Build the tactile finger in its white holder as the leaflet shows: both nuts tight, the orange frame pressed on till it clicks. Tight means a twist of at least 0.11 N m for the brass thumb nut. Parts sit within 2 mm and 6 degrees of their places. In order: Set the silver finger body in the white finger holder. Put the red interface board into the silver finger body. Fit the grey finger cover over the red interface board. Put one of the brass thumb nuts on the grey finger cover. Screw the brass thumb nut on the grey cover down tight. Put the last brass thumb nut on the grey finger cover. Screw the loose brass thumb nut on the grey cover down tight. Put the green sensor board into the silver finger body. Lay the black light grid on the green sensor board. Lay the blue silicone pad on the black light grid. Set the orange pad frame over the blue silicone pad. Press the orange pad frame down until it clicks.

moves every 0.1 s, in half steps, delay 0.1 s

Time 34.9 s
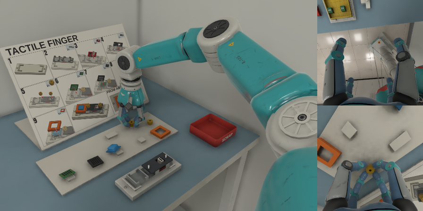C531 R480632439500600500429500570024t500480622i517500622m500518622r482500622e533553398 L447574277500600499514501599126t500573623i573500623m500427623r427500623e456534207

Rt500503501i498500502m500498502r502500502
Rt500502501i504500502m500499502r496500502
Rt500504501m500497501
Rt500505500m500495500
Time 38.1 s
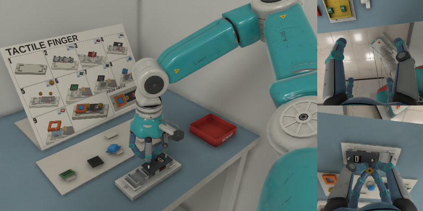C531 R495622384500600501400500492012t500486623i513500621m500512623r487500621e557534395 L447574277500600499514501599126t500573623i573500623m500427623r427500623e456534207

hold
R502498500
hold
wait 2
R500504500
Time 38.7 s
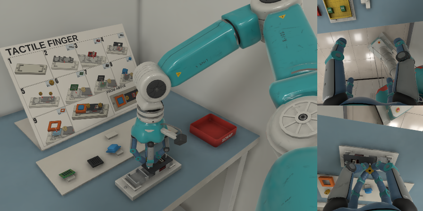C531 R495623382500600500401500489012t500486623i513500621m500512623r487500621e557535395 L447574277500600499514501599126t500573623i573500623m500427623r427500623e456534207

R500510502
R502512502
R502508500
hold
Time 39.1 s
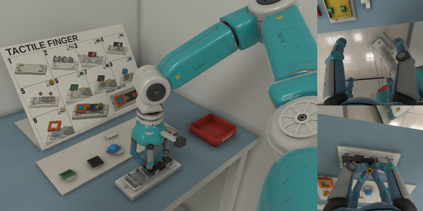C531 R495625383500600500401500489012t500486623i513500621m500512623r487500621e556535396 L447574277500600499514500599126t500573623i573500623m500427623r427500623e456534207

R502500500500508500500
R502500500500546500500
R502500500500588500500
R502500500500608500500
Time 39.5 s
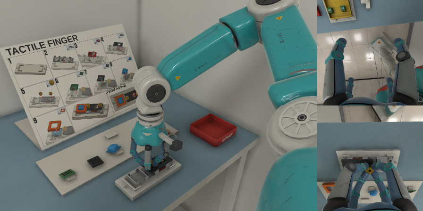C531 R495625383500600500402500522012t500486623i513500621m500512623r487500621e556536396 L447574277500600499514500599126t500573623i573500623m500427623r427500623e456534207

R502500500500614500500
R502498500500612500500
R502498498500612500500i490500495m499484491
R502500498500614502500
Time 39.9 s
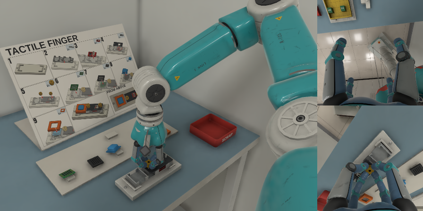C531 R495625383501600500451500587012t500486623i513500621m500512623r487500621e556536396 L447574277500600499514501599126t500573623i573500623m500427623r427500623e456534207

R502500498500612502500
R500498500500612502500
R500498500500612500500
R500498498500614500500
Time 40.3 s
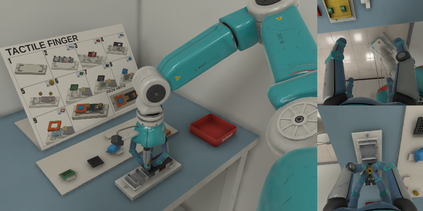C531 R495625383500600500522500598012t500486623i513500621m500512623r487500621e556536396 L447574277500600499514501599126t500573623i573500623m500427623r427500623e456534207

R502500498500612502500m499484491
R502498500500612502500m499484491
R502498500500612502500m499484491
R500500500500614500500m499484491
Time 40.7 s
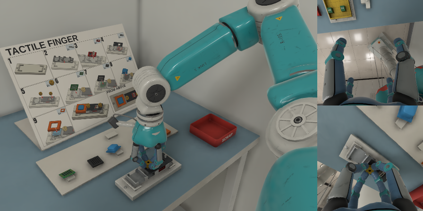C531 R495625383500600500592500540012t500486623i513500621m500512623r487500621e556536396 L447574277500600499514501599126t500573623i573500623m500427623r427500623e456534207

R500498500500612500500m499484491
R500498500500612502500m499484491
R500498500500612502500m499484491
R500498500500612500500m499484491
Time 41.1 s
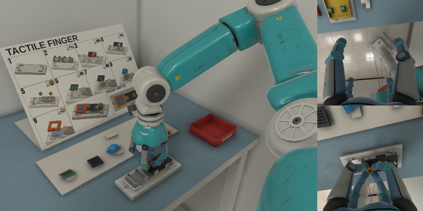C531 R495625383500600500591500458012t500486623i513500621m500512623r487500621e556536396 L447574277500600499514501599126t500573623i573500623m500427623r427500623e456534207

R500498500500612500500m499484491
R500498500500612500500m499484491
R502498500500612502500m499484491
R502498502500614502500m499484491
